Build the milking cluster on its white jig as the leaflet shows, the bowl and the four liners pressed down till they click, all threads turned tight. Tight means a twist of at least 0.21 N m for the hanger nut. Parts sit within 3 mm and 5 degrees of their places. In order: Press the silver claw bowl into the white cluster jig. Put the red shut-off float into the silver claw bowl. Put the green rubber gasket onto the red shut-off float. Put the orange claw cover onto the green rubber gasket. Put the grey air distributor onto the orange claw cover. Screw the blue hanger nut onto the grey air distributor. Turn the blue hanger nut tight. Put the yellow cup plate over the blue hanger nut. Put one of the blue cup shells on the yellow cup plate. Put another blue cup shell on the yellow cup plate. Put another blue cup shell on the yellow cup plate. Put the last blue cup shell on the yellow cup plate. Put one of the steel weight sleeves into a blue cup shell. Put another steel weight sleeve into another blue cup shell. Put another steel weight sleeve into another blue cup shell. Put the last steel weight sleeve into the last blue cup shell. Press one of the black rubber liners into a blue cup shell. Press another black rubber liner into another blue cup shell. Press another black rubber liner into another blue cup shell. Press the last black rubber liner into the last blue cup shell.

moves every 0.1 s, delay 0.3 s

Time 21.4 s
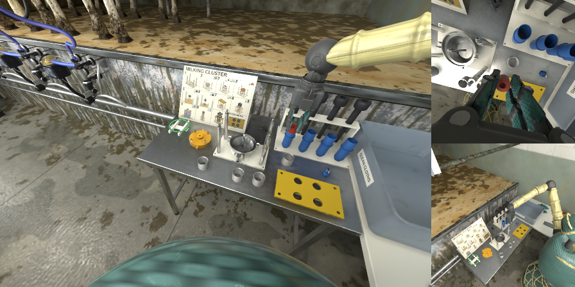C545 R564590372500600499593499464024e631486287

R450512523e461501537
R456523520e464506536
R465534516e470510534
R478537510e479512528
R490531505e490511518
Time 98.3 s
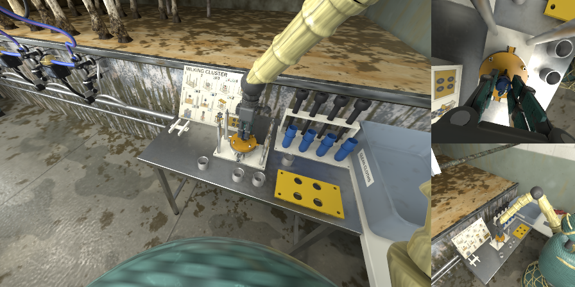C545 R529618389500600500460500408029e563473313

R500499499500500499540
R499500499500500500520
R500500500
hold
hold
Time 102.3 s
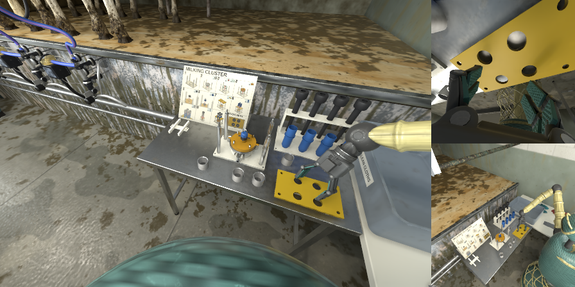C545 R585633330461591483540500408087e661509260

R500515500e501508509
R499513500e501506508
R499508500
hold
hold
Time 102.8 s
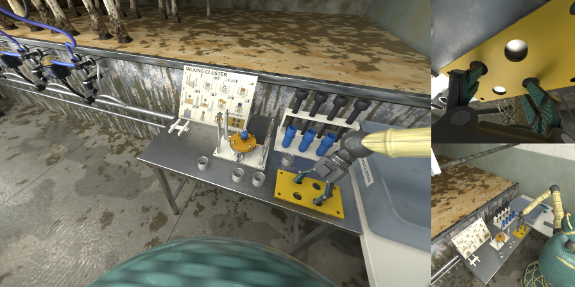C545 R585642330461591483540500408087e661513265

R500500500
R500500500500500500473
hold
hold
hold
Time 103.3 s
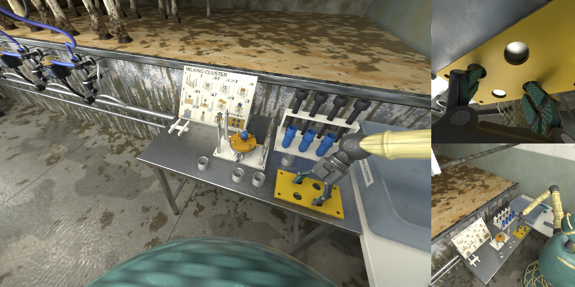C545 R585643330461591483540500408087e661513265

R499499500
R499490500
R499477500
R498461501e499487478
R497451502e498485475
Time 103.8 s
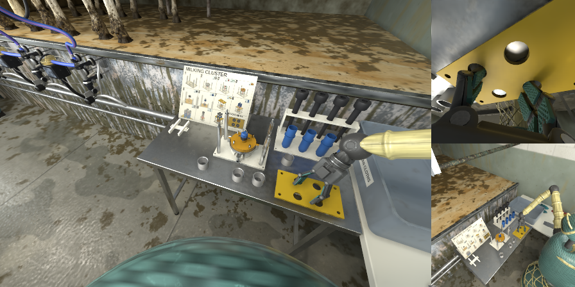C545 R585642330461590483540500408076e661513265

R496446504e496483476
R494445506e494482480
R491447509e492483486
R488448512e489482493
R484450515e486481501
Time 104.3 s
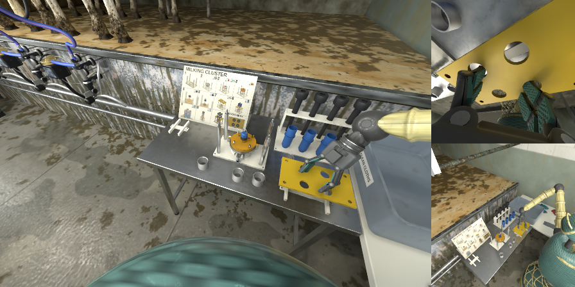C545 R584616332461591483540500408075e659504252

R480454519e483479508
R474460525e480479518
R469466529e477480527
R465475533500500500500e473481535
R463485536e471484540
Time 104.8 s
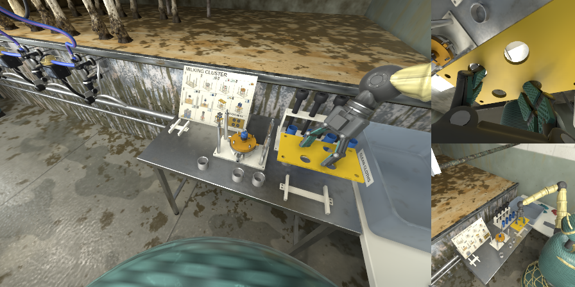C545 R574591341461591483540500408075e651492254

R461494537e470489544
R461500538e470492545
R461504538e469495546
R461506538e469498545
R461508538e468501544
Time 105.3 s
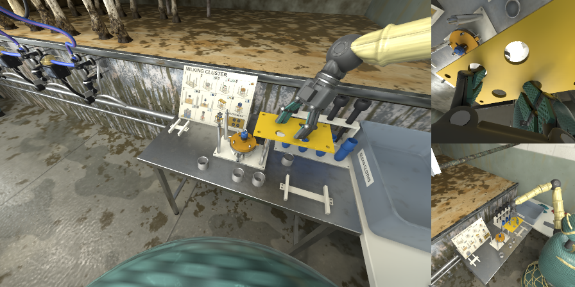C545 R555583360462591482541499409075e635484276

R462510538e467504543
R464512536e468507540
R466513534e470509537
R476514525
R486514514
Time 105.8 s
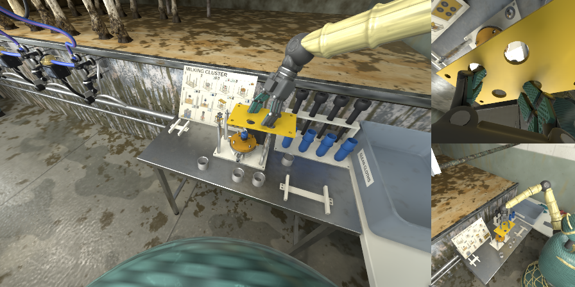C545 R534588380462591482541499409075e617485300

R495509506
R499504502
hold
hold
hold
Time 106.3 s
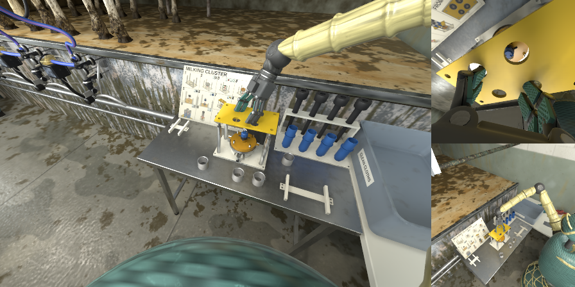C545 R527593388461590483540500409075e610488309

R500504500
R500508500
R500509500
R500508500
R500508500
R499509500
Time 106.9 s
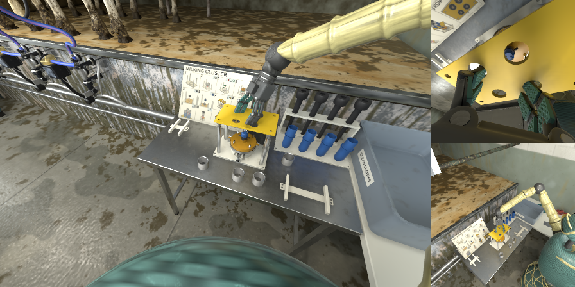C545 R527596388461591483540500409075e610488310

R499510500
R500509500
R500505500
R500501500
R500500500500500500500
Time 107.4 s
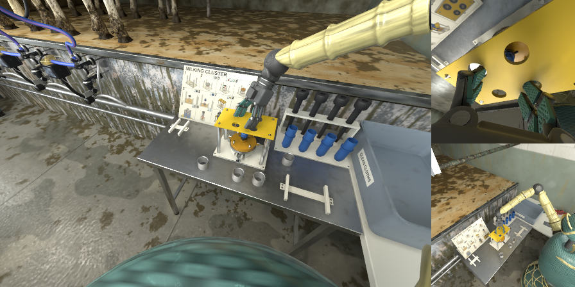C545 R527601388461591483540500408075e610490312

hold
R499500500500500500512
hold
hold
hold
R500499500
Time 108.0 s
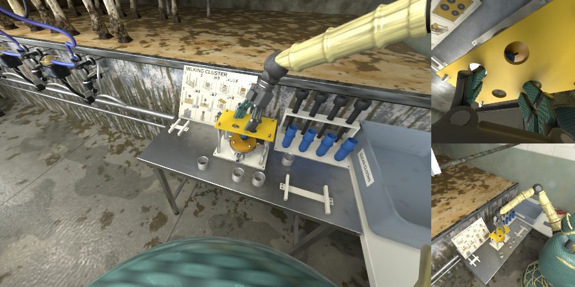C545 R527602388461590483540500408081e610490312

R500493500e504499498
R500488500e504497495
R500486499e502495494
R500488499
R499492500
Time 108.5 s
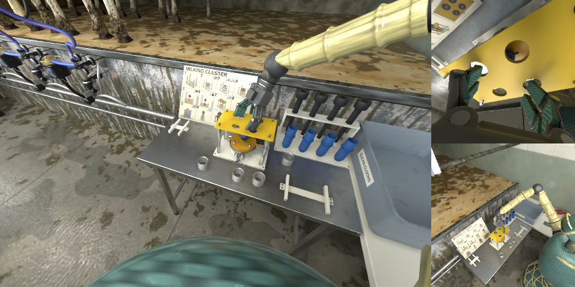C545 R527600388461590483540500408088e611490311

hold
R500500500
hold
R500498500501500500465
R502490500502498499500
R507480501504494498500
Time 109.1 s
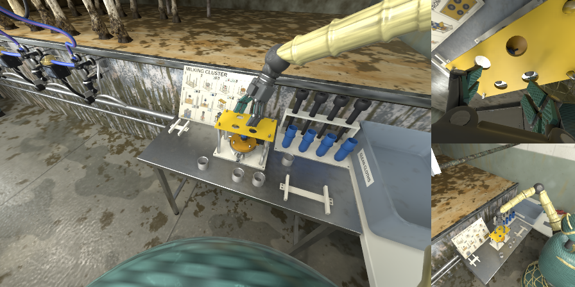C545 R527596388461590483540500408088e611489310

R521475503506490496500
R536475505507487495500e514494482
R547482507508486494500e520499482
R552492508508486494500e520502484
R553498508507485493500e519504487
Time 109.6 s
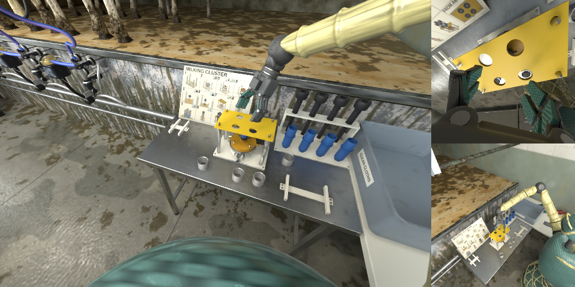C545 R533588389466593486550505413085e614485304

R553502508507485493500e519506488
R553508508506485493500e518508490
R552514508506484493500e517510493
R548521507506484492500e516511496
R543529506506484492500e514512500
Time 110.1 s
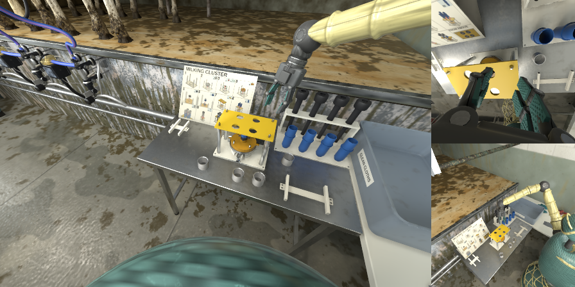C545 R561585392480598492572509431053e625488296

R533537505505485492500e508512505
R523542504504486492500e503512509
R511536502503489494500e500509510
R504525500502492495500e498505508
R501512499e497501505
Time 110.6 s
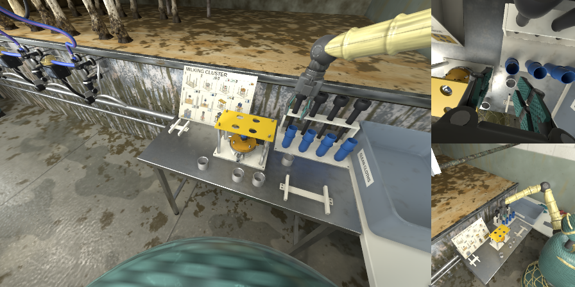C545 R583599396494600498589504454053e631494297

R500506499
R499501500501499500500
hold
R499499500500500500500
R499500500
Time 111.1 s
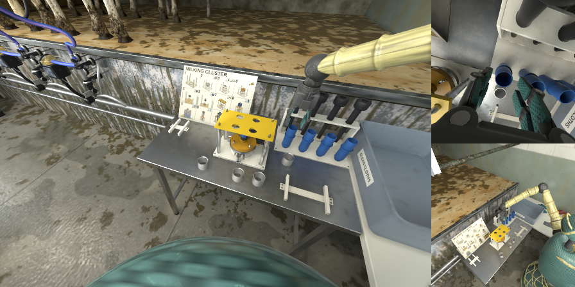C545 R585609396500600500593500463053e631496299

hold
R500500500
R500501500
R501506500
R501512500
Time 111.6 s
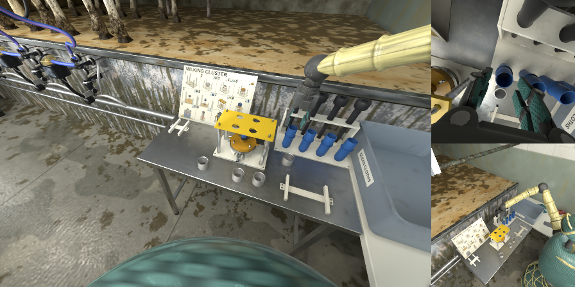C545 R585609396500600500593500464053e630496299

R501518500
R500521500
R499519500e501508507
R499514499e502507505
R500507499
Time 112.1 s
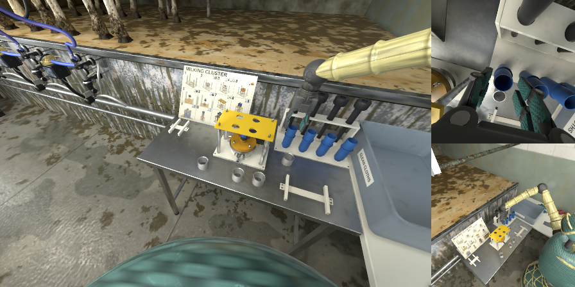C545 R586615396500600500593500464052e630498302

hold
hold
R500499500500500500479
R500500500
hold
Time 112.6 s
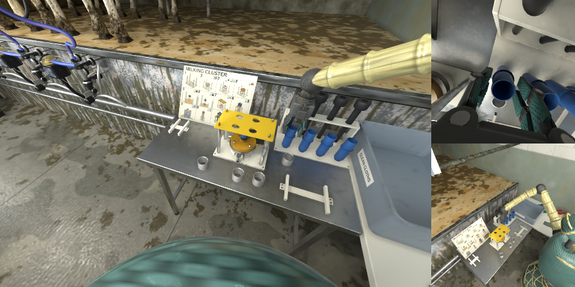C545 R586620396500600500593500464053e631500303

R499500500
R499498500
R499489500
R500477500500500500490
R499461500e501487485
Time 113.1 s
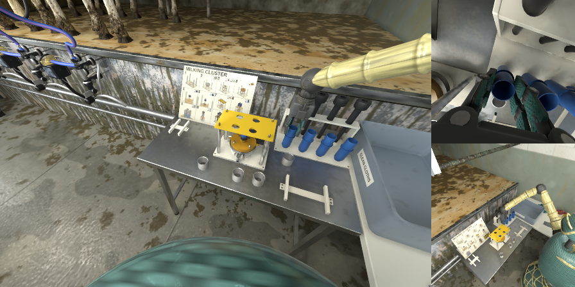C545 R586620396500600500593500464037e630500303

R498451500e501485482
R495446499e498482482
R492445498e495481484
R486446498e492480486
R481448497e489480488
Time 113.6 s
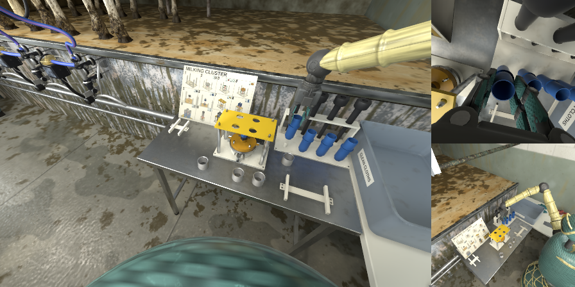C545 R585600396500600500593500464037e630493296

R474452495e486481491
R468456494e483481493
R461463493e479481497
R455471492e477482500
R451479491e475484503
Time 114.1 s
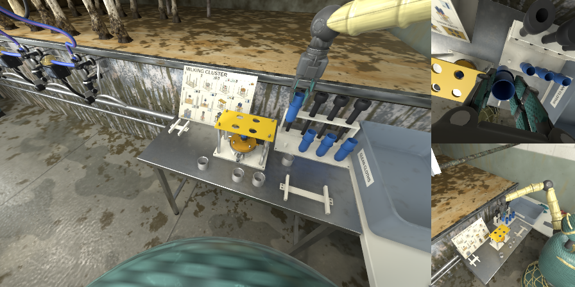C545 R574573394500600500593500464037e624482289

R448486490e473486505
R446491489e472487506
R446495489e471488508
R446499489e470489510
R447504490e469491511
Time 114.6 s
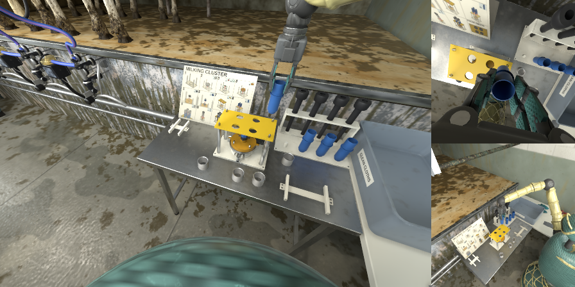C545 R547562389501600500593499464037e610473291

R450512491e471495513
R457520492e474498515
R472522495e483501513
R488520497e492503509
R498513499e499503505
